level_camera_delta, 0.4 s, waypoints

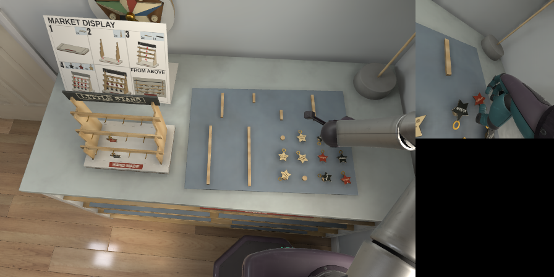R 430 962 400, 15 98 -9, 70 -4 72, 15, tips 18 26 107, 17 68 108, 6 44 74, -10 40 66, -21 39 60. Base. Camera 988, -3 92 38, 100 4 0

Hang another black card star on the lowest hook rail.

R500514500496501501501t499499500i500500500m500500500l500500500 B500500500
